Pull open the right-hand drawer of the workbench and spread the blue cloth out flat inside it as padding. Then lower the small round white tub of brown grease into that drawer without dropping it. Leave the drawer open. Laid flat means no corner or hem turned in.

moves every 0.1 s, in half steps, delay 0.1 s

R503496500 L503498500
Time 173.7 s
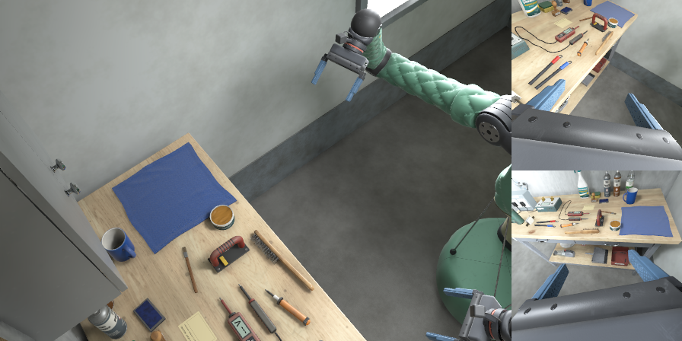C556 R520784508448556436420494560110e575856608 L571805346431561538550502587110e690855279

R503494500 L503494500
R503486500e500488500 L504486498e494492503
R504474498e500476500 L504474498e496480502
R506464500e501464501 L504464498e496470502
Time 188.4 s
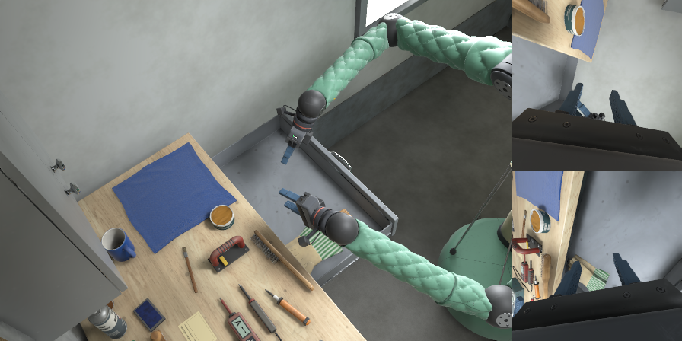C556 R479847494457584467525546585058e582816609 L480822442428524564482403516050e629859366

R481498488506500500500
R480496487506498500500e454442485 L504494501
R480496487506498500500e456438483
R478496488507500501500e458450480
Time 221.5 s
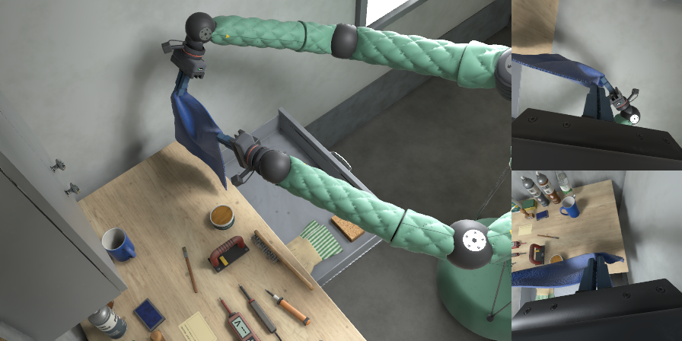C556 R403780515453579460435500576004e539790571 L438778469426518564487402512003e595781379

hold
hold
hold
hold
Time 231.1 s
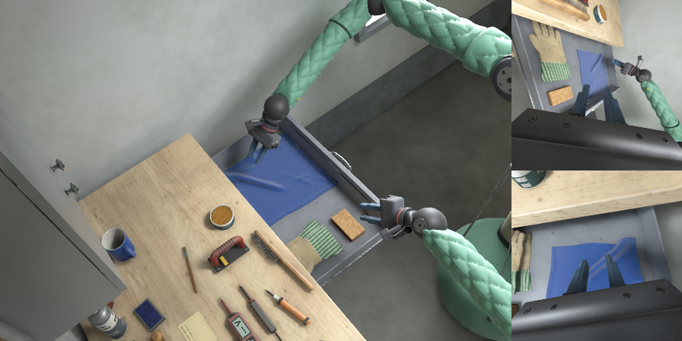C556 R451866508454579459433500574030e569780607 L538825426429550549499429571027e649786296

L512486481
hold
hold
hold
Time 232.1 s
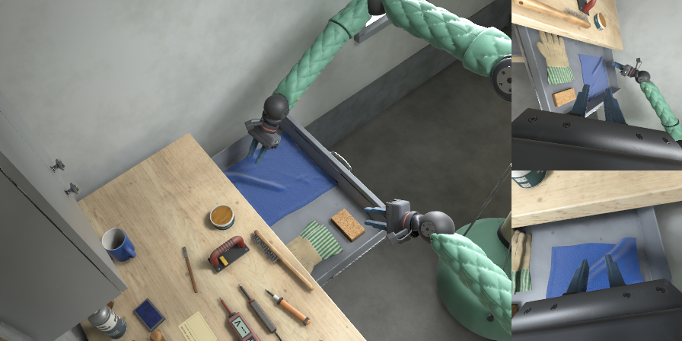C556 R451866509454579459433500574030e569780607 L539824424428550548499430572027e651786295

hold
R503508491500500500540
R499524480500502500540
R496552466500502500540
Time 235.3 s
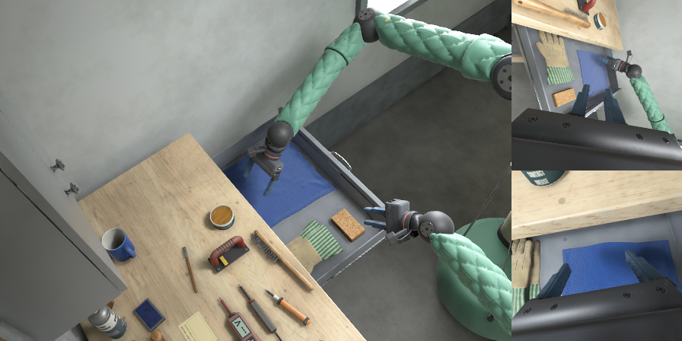C556 R452874486453579461436500576101e563801598 L539824424428550548499430572027e651786295

R501476490
R498452479497504503500
R496426466496506504500
R493410455495508506500
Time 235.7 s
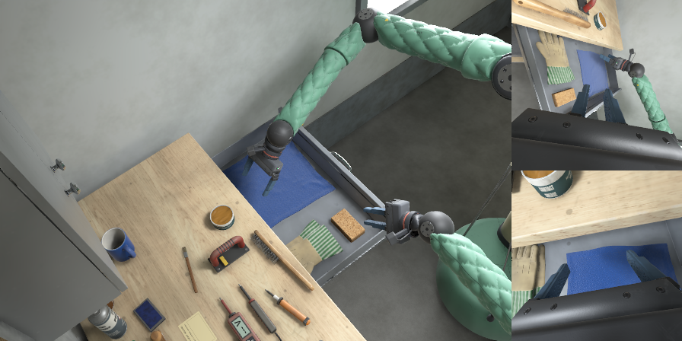C556 R451868484451578461437500578105e563801598 L539824424428550548499430572027e651786295

R488408445496508507500
R479416431496508507500
R470428420496508507500e455560428
R464440415495508506500
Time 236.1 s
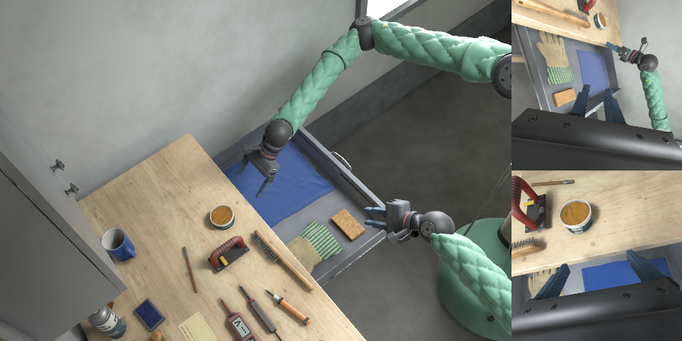C556 R447850469445574461442499582105e557807590 L539824424428550548499430572027e651786295

R463446414495508506500
R469458430497508506500
R480468451499506504500
R491478472
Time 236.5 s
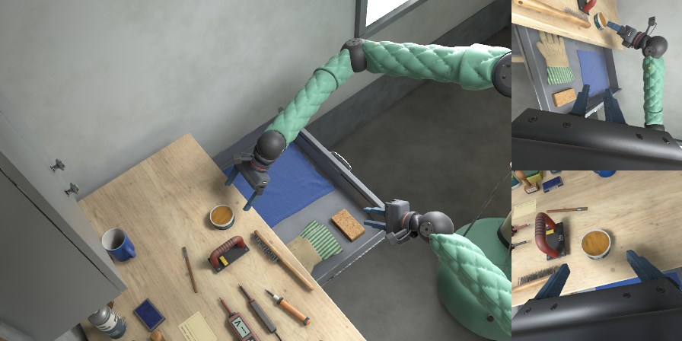C556 R440841455440571463447500585105e549816576 L538824424428550548499430572027e650786295

hold
R501494499
hold
hold
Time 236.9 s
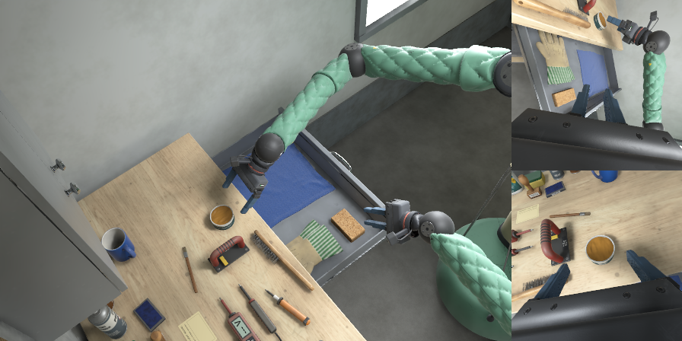C556 R439840453440571463447500585105e548817574 L539824424428550548499430572027e651786295

hold
R503496500
hold
R501498501
hold
R503496500
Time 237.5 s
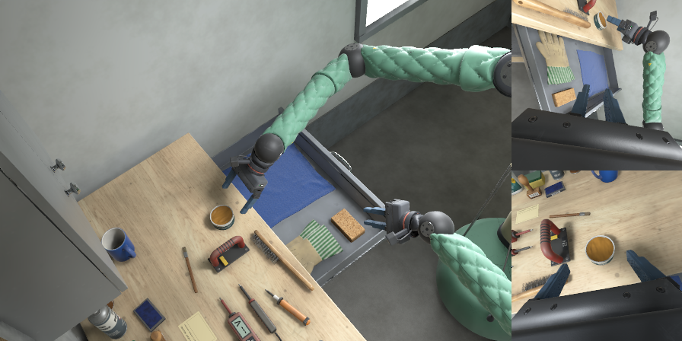C556 R439841453440571463447500585105e548817574 L539824424428550548499430572027e650786295

hold
R503496500
R496504496
R487514491
R474528484
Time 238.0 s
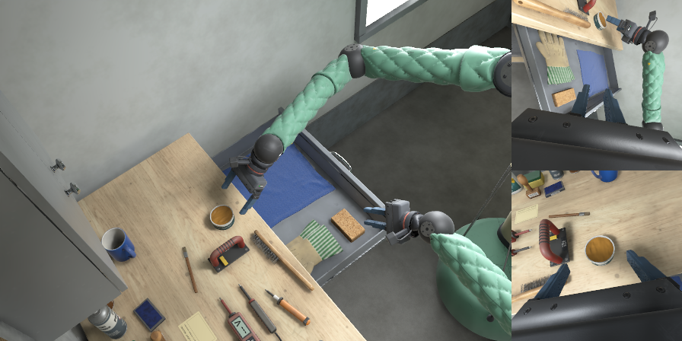C556 R438842453440571463447500585105e548817573 L539824424428550548499430572027e651786295

R462540479
R462544479
R471544481
R480540487
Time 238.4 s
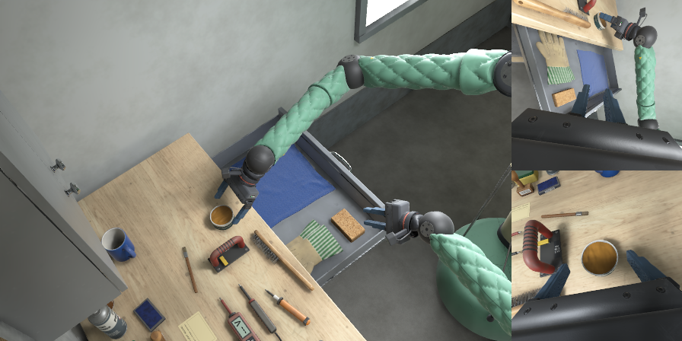C556 R430851449440571463447500585105e546822566 L538824424428550548499430572027e650786295

R488534492
R494526495
R496520496
R499510499
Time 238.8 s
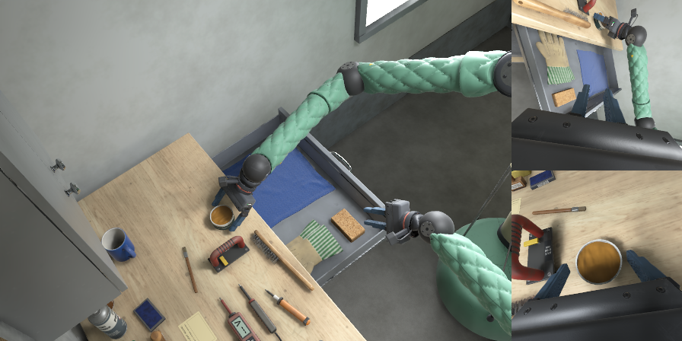C556 R427859447440571463447500585105e545827561 L539824424428550548499430572027e651786295

hold
hold
R503494500499500501466
hold
R503496500
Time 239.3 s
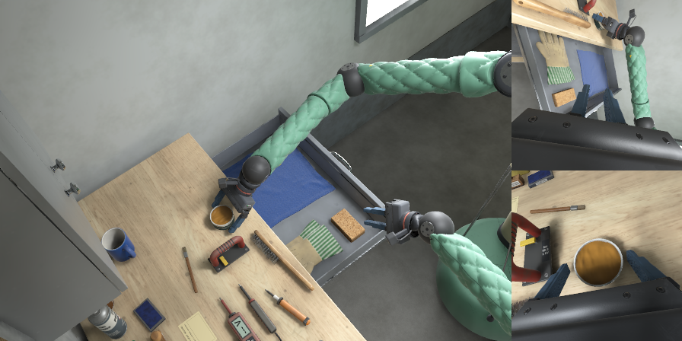C556 R427859447440570462447500585096e545827561 L539824424428550548499430572027e651786295

hold
hold
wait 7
R503488500
R504476501
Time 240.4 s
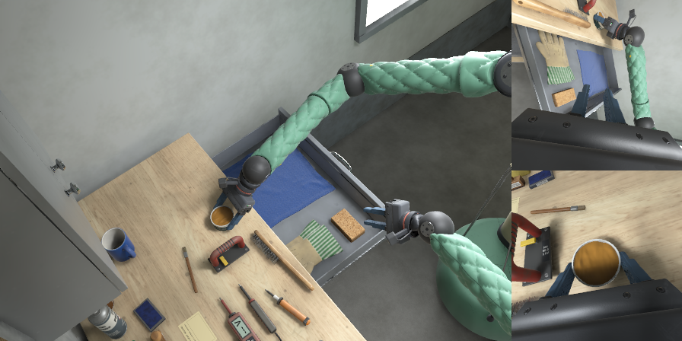C556 R427859447440570462447500585079e545827561 L539824424428550548499430572027e650786295

R509454511
R516440523
R530440547
R542452566
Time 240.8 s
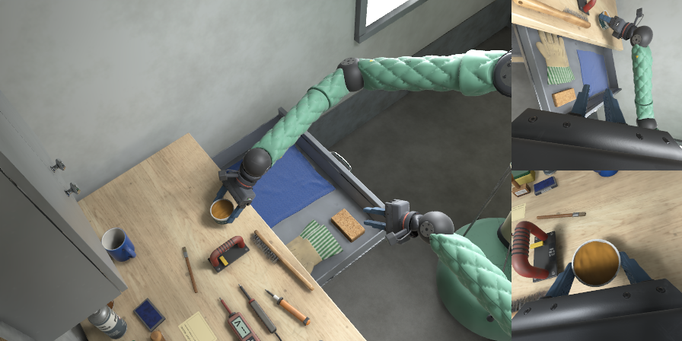C556 R430850452440570462447500585079e547822568 L539824424428550548499430572027e650786295

R551472586
R557488594
R560498600e546432592 L503498500
R560502603
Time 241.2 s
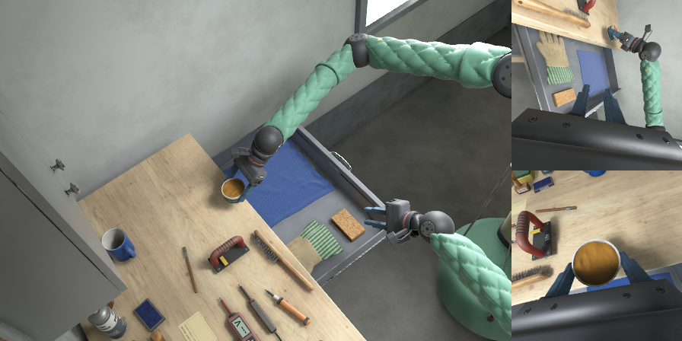C556 R439847468440570462447500585079e553814582 L539824424428550548499430572027e651786295

R560502603
R560504600
R556514593
R549532576
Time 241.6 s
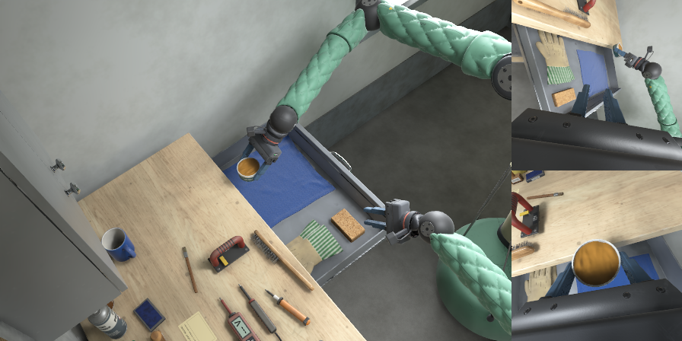C556 R451848488440570462447500585079e565791602 L539824424428550548499430572027e651786295

R539562552
R531586534
R523604522
R519606515 L501498499
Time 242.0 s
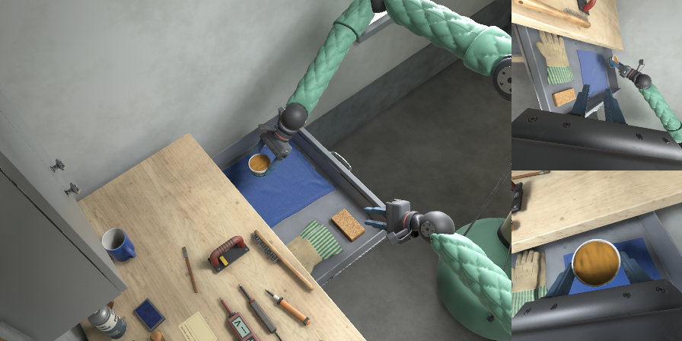C556 R458863498440570462447500585079e570778608 L539824424428550548499430572027e651786295

R519608509
R514604508
R513590504
R509570503 L504496501
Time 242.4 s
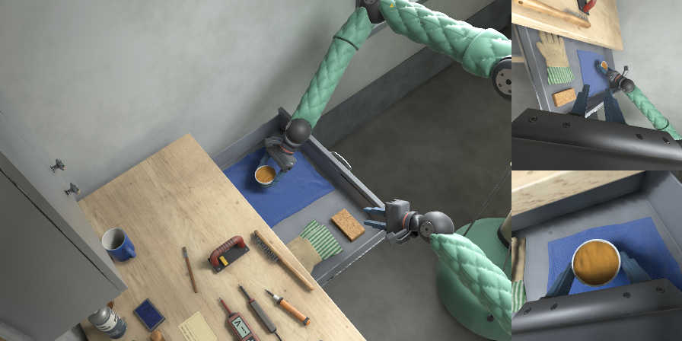C556 R460888500440570462447500585079e569791606 L539824424428550548499430572027e651786295

R504548501
R504530501
R504516501
R504508498
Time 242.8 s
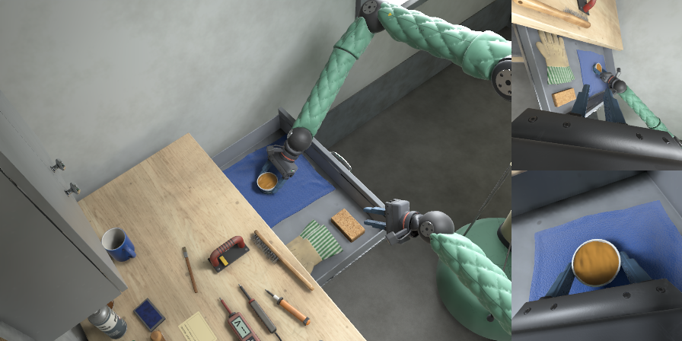C556 R461896500440570462447500585079e569796605 L539824424428550548499430572027e651786295

hold
hold
hold
R501498501500500500525
hold
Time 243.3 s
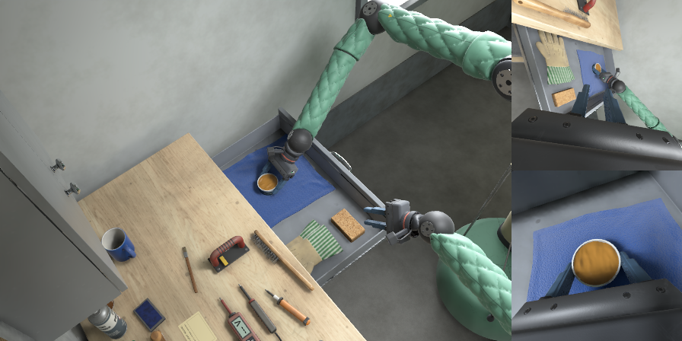C556 R461896500440570462447500585079e569798604 L539824424428550548499430572027e651786295

hold
hold
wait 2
R506494500
R507488501
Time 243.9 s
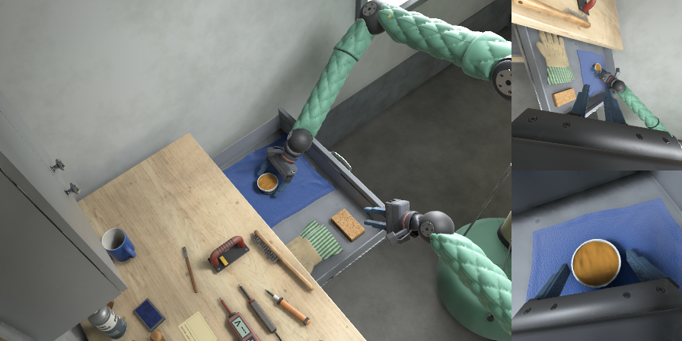C556 R460897500440570462447500585104e569798604 L539824424428550548499430572027e651786295

R506478503
R507458504
R512440505
R516422509
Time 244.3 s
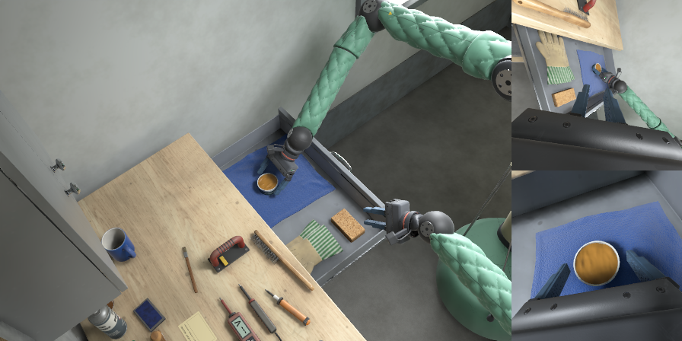C556 R461891501440570462447500585104e569791606 L539824424428550548499430572027e651786295

R522412512
R528404517
R532400522
R535396524e522402515
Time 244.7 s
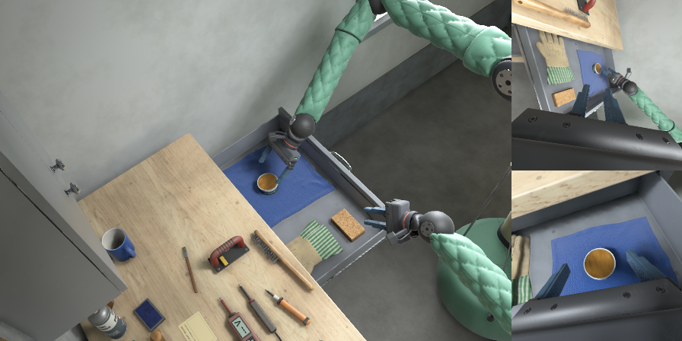C556 R465876503440570462447500585104e570776609 L539824424428550548499430572027e651786295

R536396523e524408509
R535400521500500500500
R533412520
R525426515
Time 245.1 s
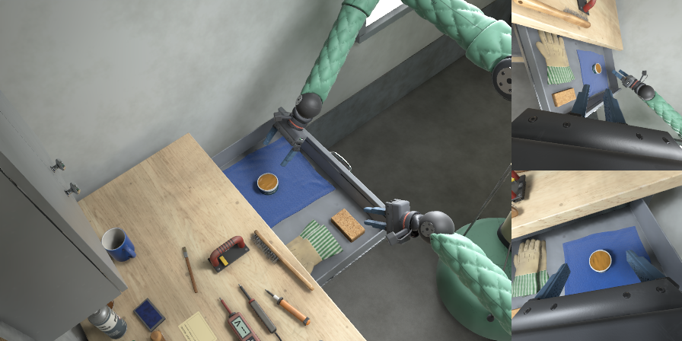C556 R472854508440570462447500585104e579748611 L539824424428550548499430572027e651786295

R517452511
R510478504
hold
hold
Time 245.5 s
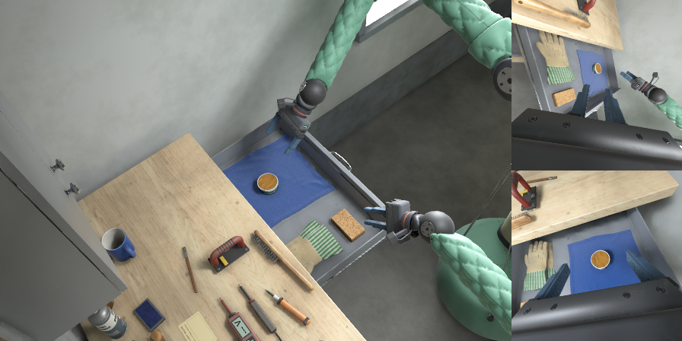C556 R474845510440570462447500585104e581741612 L539824424428550548499430572027e651786295

hold
hold
hold
hold
R506496497
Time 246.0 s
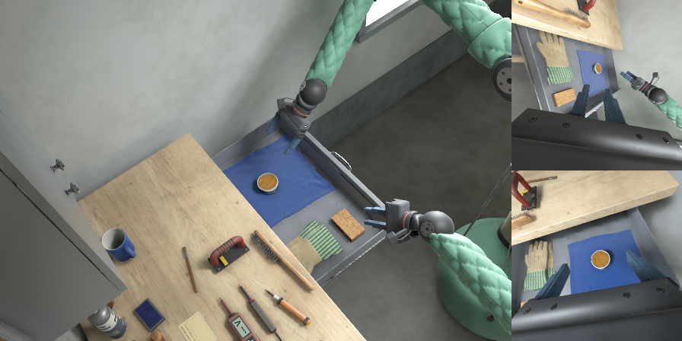C556 R474845510440570462447500585104e581741612 L539824424428550548499430572027e651786295

hold
hold
hold
hold
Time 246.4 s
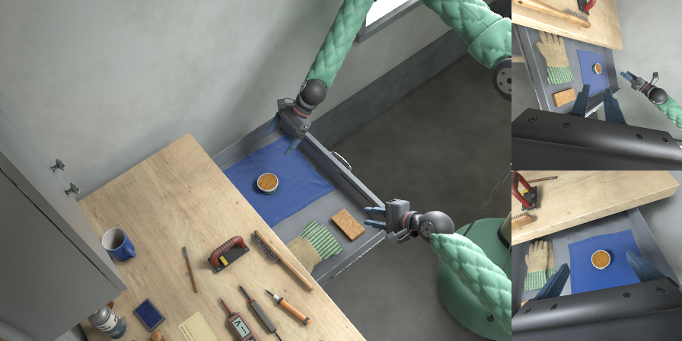C556 R474845510440570462447500585104e581741612 L539824424428550548499430572027e651786295

hold
hold
hold
hold
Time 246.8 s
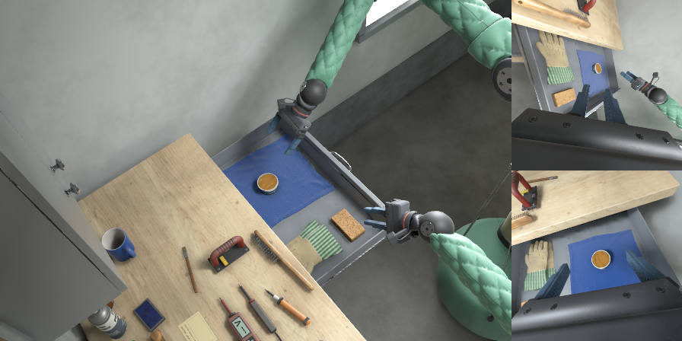C556 R474845510440570462447500585104e581741612 L539824424428550548499430572027e651786295

hold
hold
hold
hold
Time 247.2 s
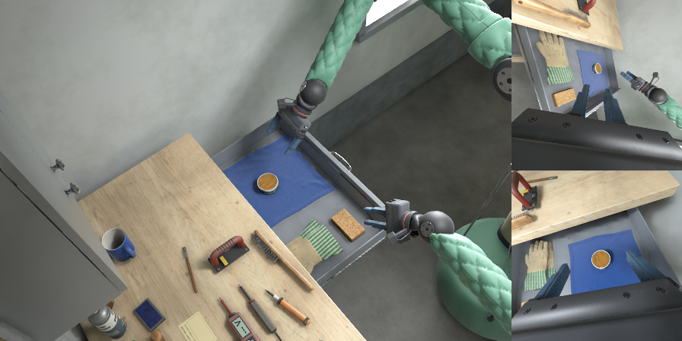C556 R474845510440570462447500585104e581741612 L539824424428550548499430572027e651786295

done
